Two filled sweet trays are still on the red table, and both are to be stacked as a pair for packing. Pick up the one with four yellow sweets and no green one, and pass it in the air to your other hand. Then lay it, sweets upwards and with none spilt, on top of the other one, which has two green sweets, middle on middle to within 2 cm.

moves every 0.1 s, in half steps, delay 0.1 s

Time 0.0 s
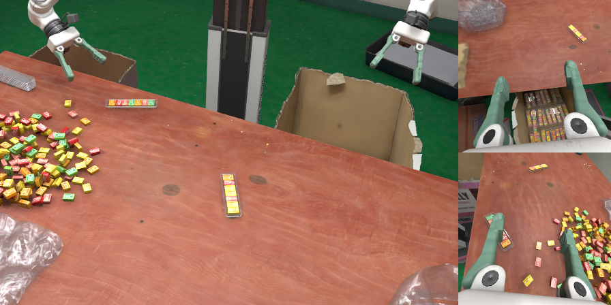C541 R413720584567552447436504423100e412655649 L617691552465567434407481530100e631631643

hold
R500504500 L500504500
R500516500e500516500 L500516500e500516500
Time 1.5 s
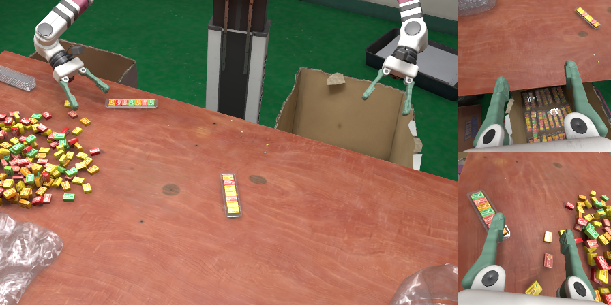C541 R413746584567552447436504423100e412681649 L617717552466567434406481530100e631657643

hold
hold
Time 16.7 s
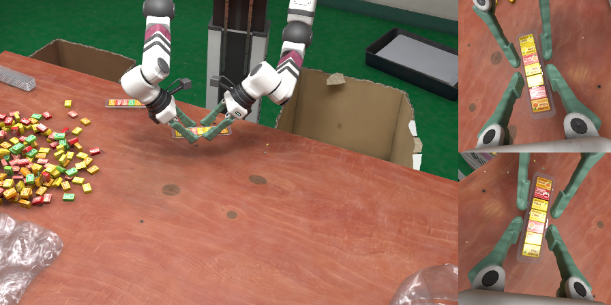C541 R489739543563577510516500401043e462676596 L497738545434575490484500599042e560695604

hold
hold
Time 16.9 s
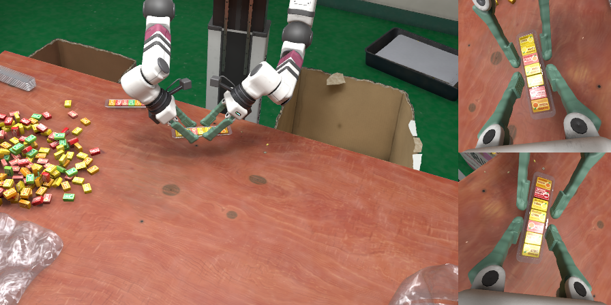C541 R489739543563577510516500401042e462676596 L497738545434575490484500599042e560695604

hold
L500500500498500500521
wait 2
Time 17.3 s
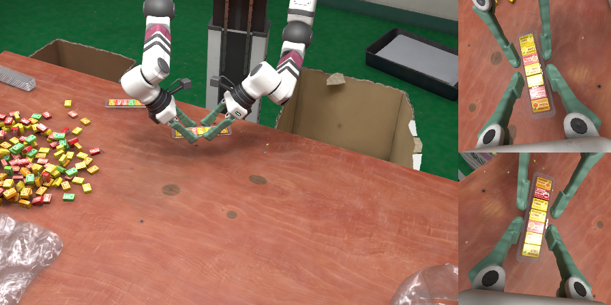C541 R489739543563577509516499401042e462676596 L497738545434575489484500599042e560695604

hold
hold
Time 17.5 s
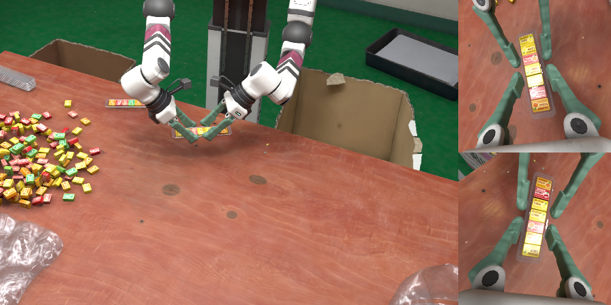C541 R489739543563577510516499401042e462676596 L497738545434575489484500599044e560695604

hold
hold
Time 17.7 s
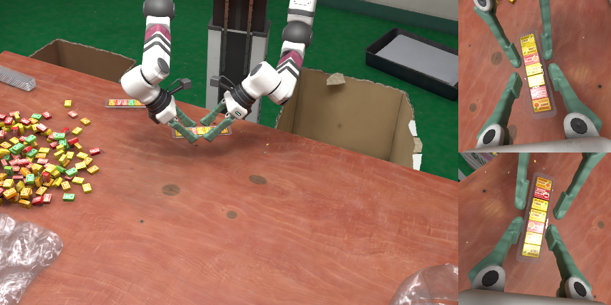C541 R489739543563577510516500401042e462676596 L497738544434575489484500599059e560695604

hold
L506494502500500500504
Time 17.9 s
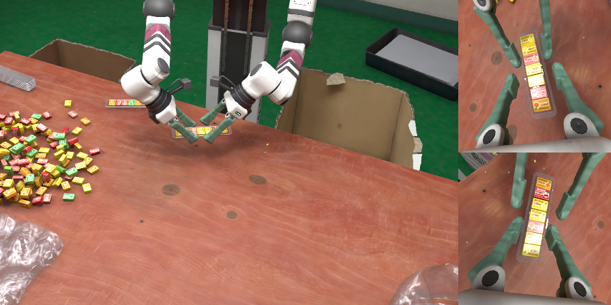C541 R489739543563577510516500401042e462676596 L497738544434575489484501599063e560695605

L518482503
R496500504 L538468505500500500509
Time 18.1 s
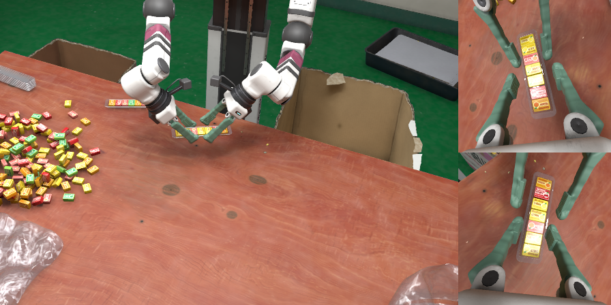C541 R489739543563577510516500401042e462676596 L498737545434575489484501599063e561695605

R490500514 L558458510
R475500527500502500500 L572458512500500500504
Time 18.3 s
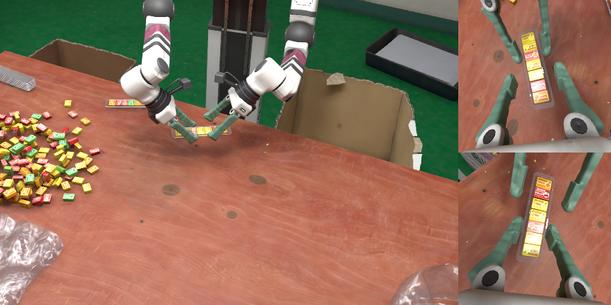C541 R488739543563577510516500401042e462676596 L502734545434575489484501599071e563695606

R457500545 L574468514
R444502558500502500500 L562482512502500500505
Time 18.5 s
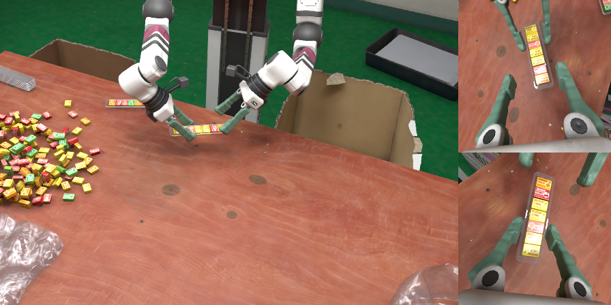C541 R486739546563577509515500401042e461680600 L510729546434575489484501599075e569696607

R440504562500502498500 L542492507
R438506564502502498500 L522496503
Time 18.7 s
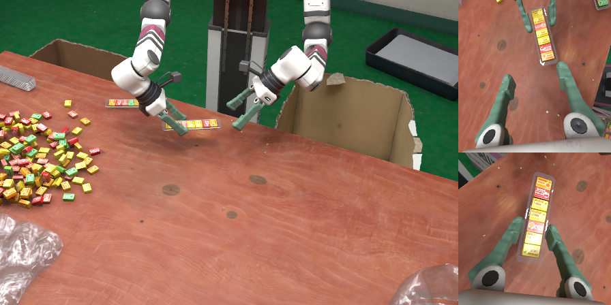C541 R478739554562578508514499401042e456688611 L518727548434575489484500599080e577695608

R436506564502502500500
R438506562502502500500
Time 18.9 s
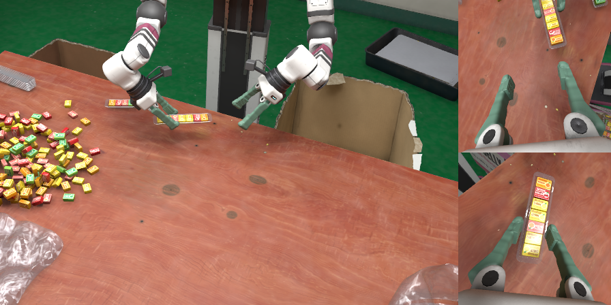C541 R473740559563577508513499401042e454690615 L520726548434575489484500599080e578695608

R438508562500502498500
R438508564500502498500
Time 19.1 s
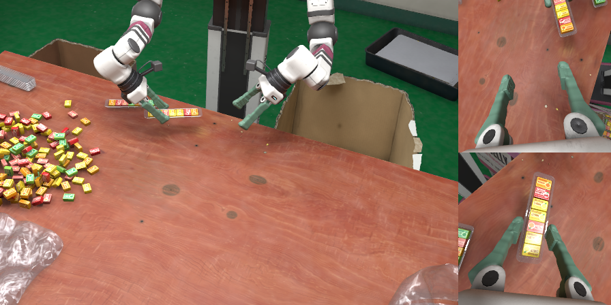C541 R464740568563577507512500401042e447694625 L520726548434575489484500599080e578695608

R438508564500502500500
R438510562502502500500
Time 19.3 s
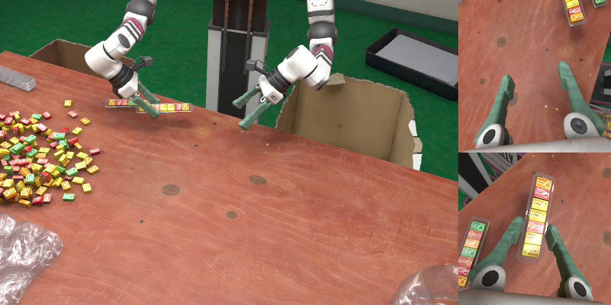C541 R459741573563577507511499401042e444694628 L520726548434575489484500599080e578695608

R440512562502504500500
R438514562
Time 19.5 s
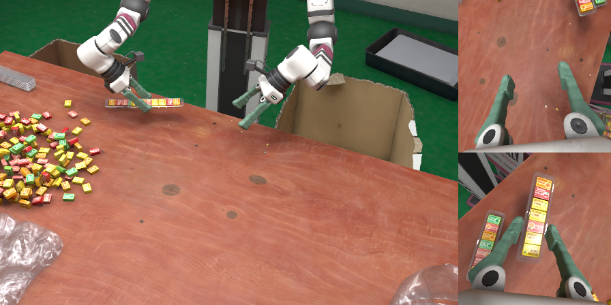C541 R451743582563577506510500401042e436694638 L520726548434575489484500599080e578695608

R438516562500502500500
R442518558500502500500
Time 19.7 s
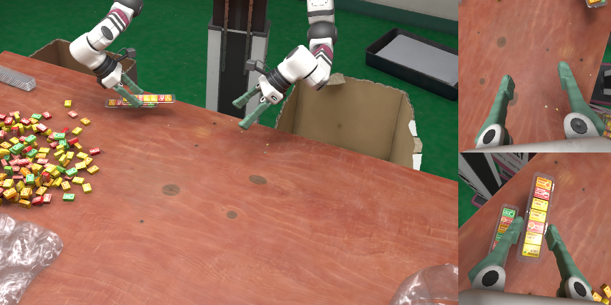C541 R444744589563577506509500400042e430693645 L520726548434575489484500599080e578695608

R450520550500502500500
R463518539
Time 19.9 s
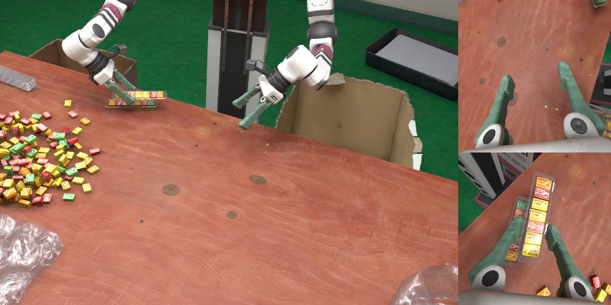C541 R439746593563577505508500400042e428692647 L520726548434575489484500599080e578695608

R477514523
R488510512
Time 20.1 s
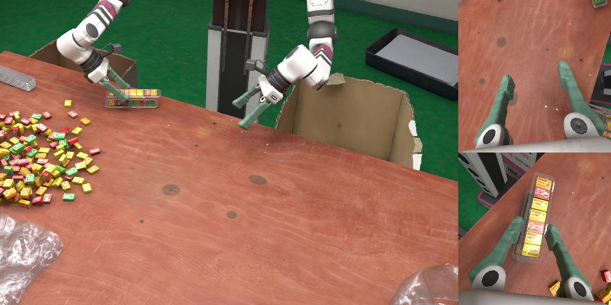C541 R434748599563577505508500400042e425690651 L519726548434575489484500599080e578695608

hold
hold
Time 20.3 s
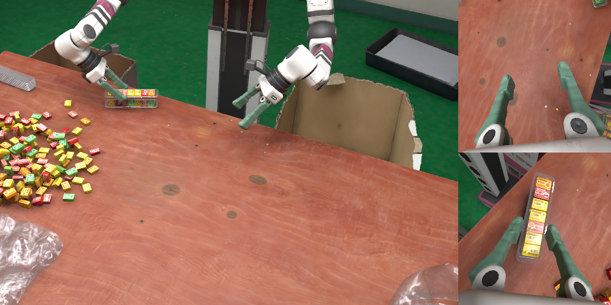C541 R433749600563577505508500400042e424690651 L520726548434575489484500599080e578695608

hold
R502506500
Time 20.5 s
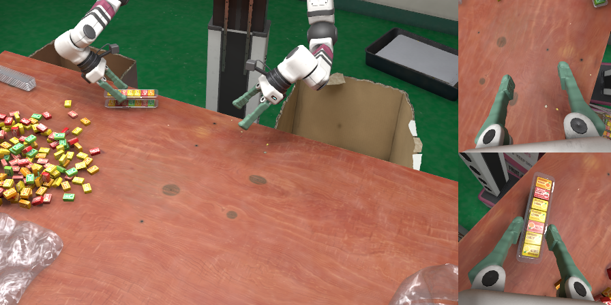C541 R433749599563578505508500400042e424690651 L520726548434575489484500599080e578695608

R502514500
R500518500
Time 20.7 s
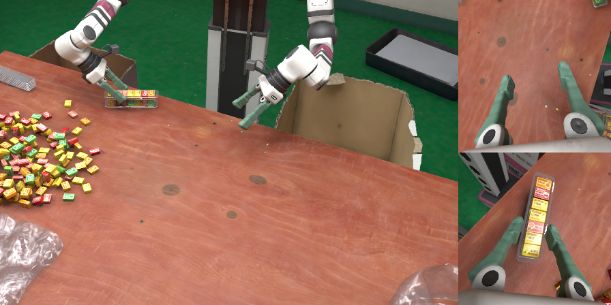C541 R433750600563577505508500400042e425690651 L520726548434575489484500599080e578695608

R500518500
R500518498
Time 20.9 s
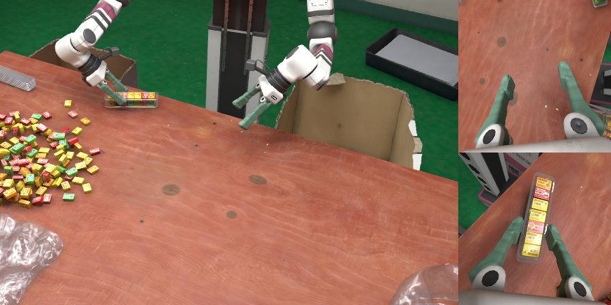C541 R433752600563577505508500400042e425691650 L520726548434575489484500599080e578695608

R500516500500500502500
R500512500
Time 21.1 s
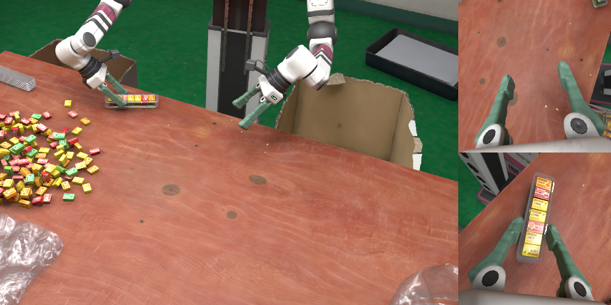C541 R433755599563578505508500400042e427691648 L520726548434575489484500599080e578695608

R500506500
R500502500
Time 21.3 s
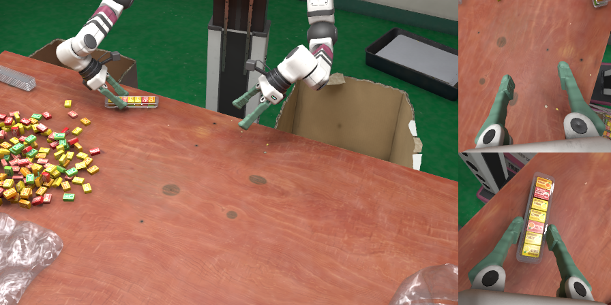C541 R433755599563578505508500400042e427691648 L520726548434575489484500599080e578695608

hold
hold
R500502500500500500521
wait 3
